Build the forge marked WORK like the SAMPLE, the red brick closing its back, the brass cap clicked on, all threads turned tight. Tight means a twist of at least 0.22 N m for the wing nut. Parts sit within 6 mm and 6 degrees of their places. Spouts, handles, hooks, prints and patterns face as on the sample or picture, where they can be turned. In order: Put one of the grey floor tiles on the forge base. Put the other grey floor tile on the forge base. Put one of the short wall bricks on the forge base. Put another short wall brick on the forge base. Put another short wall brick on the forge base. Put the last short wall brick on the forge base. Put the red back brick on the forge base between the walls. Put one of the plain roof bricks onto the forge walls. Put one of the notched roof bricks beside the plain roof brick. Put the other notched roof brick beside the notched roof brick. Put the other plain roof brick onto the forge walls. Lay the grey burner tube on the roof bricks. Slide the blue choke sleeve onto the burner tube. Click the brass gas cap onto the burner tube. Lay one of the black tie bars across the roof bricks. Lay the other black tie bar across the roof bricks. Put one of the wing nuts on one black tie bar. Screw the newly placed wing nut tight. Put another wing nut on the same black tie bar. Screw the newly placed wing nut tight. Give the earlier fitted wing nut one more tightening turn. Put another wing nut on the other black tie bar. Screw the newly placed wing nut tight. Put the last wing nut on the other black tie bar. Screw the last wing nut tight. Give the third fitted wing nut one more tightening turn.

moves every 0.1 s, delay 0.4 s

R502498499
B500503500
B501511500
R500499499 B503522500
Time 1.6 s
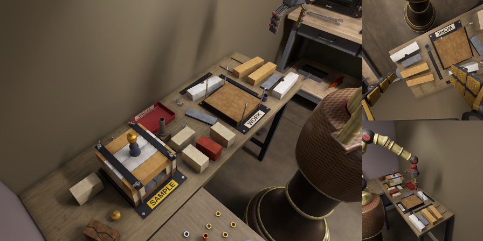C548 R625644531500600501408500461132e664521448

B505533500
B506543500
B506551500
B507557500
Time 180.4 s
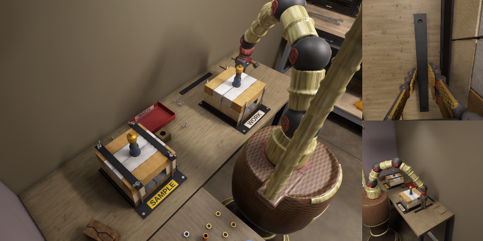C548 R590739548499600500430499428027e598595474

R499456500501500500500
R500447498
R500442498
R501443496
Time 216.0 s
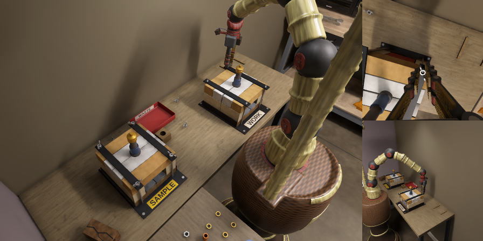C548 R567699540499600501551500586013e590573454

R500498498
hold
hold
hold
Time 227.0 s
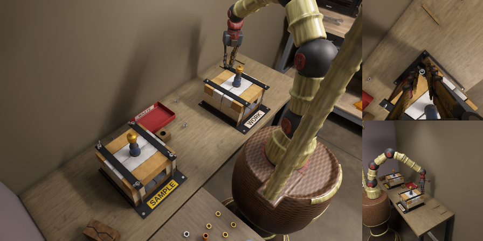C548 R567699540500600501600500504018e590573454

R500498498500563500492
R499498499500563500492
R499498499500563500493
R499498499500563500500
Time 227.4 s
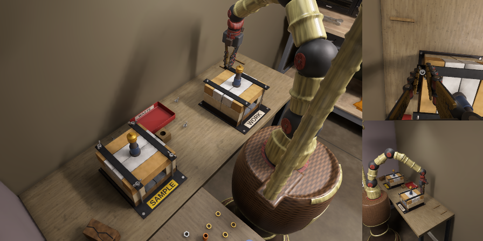C548 R567699540499600501573501432015e590573454

R499498500500563501500
R499498500500563501500
R499497501500563501500
R499497501501563500500
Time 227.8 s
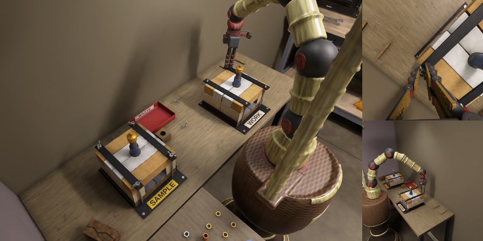C548 R568699540500600501492501400014e590573454

R500497501501563500500
R500497501501563500500
R500497501501563501500
R501497501501563501500
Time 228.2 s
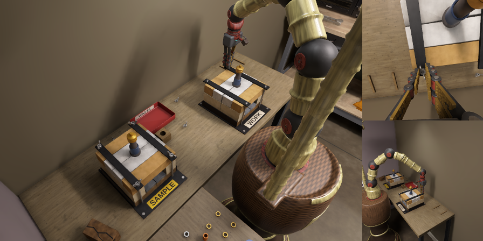C548 R567699540500600500417500444014e590573454

R501497501501563500500
R501497501501563500500
R502497501501563500500
R502497501501563500500
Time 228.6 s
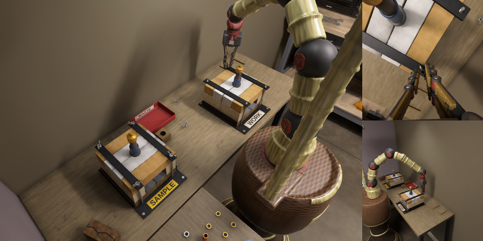C548 R567699540500600500405500530014e590573454

R502497501501563500500
R502497500500563500500
R502497500500563500527
R502497500500563499500
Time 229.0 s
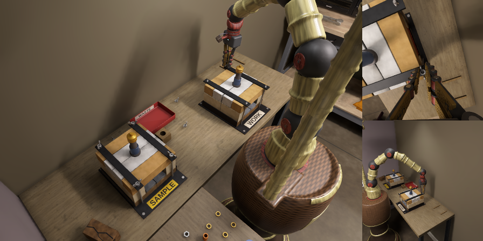C548 R567699540499600500464499593014e590573454

R502497499500559499532
R502497499500538500500
R502497499501515500500
hold
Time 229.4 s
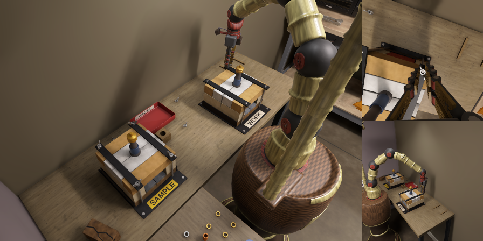C548 R567699540499600501551500586014e590573454

R500498498500500499500
hold
hold
hold
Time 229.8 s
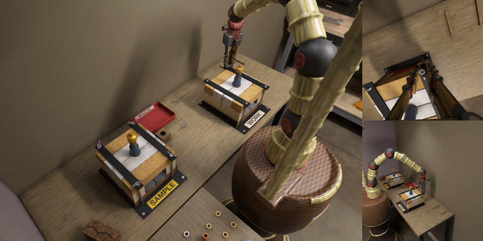C548 R567698541499600501589501546023e591573454

hold
hold
R500485498
R497473496500498500484
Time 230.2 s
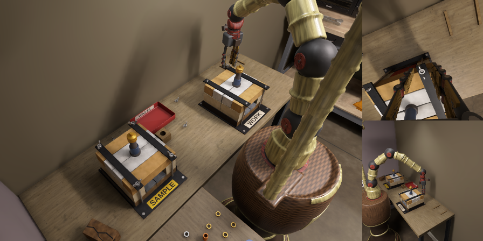C548 R567698540500600501589500546046e590573454

R487472483500487500500
R476485466500474500500
R466495455500465500500
R462499450500461500500
R461502449499460500500
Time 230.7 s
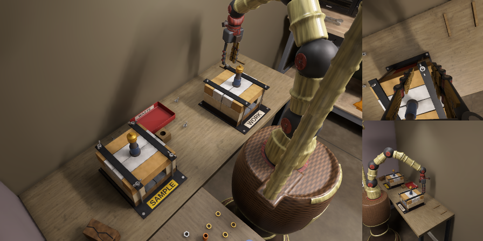C548 R567692540500600501588500548046e591571451

R462504449499460500500
R463505450499459501500
R463505449499459501500
R463507449499459501500
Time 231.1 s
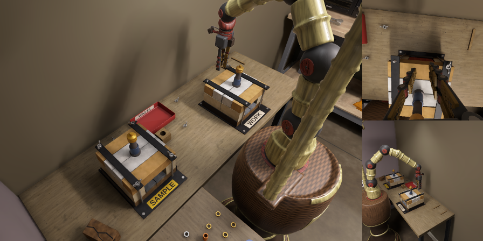C548 R552690521500600502553498585030e588565440

R462509450499459501500
R462514450499459500500
R462520450499460500500
R464529452499461501500
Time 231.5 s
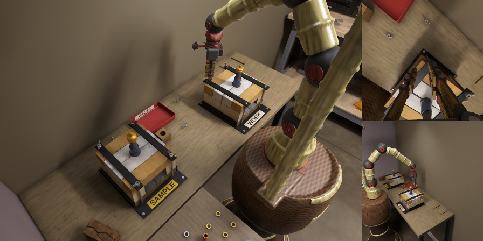C548 R536693501500600502498498600030e584562430

R467536456499464501500
R474543464499471501500
R481545474499478501500
R489544484499486501500
